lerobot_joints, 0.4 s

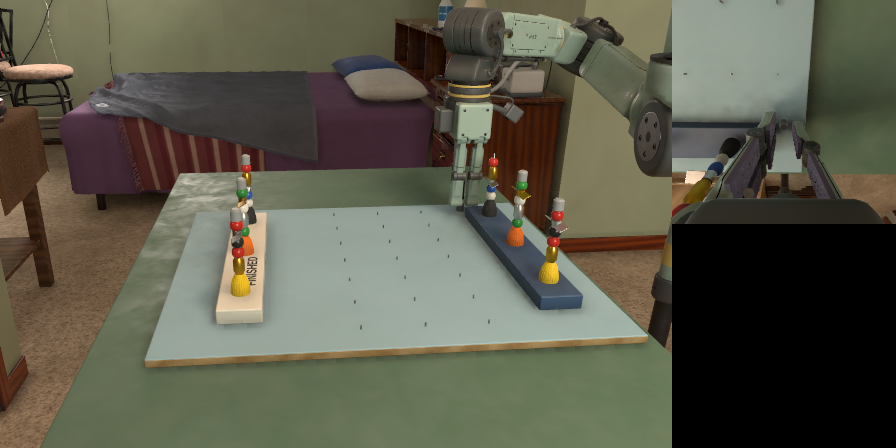R joints 97 101 -69 137 -67 95 -138, 499 -133 42, 0 0 -100, 1 -100 0, 21. Torso joints 600. Base. Camera 774 783 355, -7 -93 -37, -100 8 0
{"j1.pos": 97.3, "j2.pos": 101.3, "j3.pos": -69.3, "j4.pos": 136.8, "j5.pos": -67.0, "j6.pos": 95.2, "j7.pos": -137.8, "grip.pos": 17, "t1.pos": 599.6, "forward.pos": 0.0, "left.pos": 0.0, "turn_left.pos": 0.0}

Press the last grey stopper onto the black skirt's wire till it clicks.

{"j1.pos": 97.3, "j2.pos": 100.6, "j3.pos": -70.9, "j4.pos": 137.7, "j5.pos": -68.7, "j6.pos": 94.5, "j7.pos": -137.5, "grip.pos": 17, "t1.pos": 599.7, "forward.pos": -0.1, "left.pos": 0.0, "turn_left.pos": 0.0}
